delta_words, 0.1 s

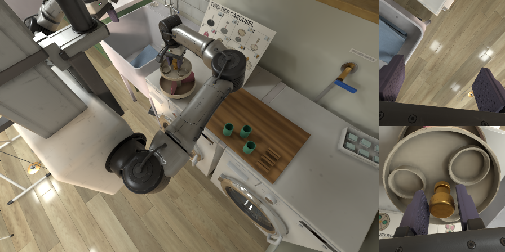R -80 580 658, 0 100 1, -93 0 37, 39. L -369 451 750, 20 98 -7, -35 0 -94, 94. Base. Camera 770, -2 88 47, 100 2 0

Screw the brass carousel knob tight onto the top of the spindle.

R down 1 ccw 29 close 15 L right 0 B500500500
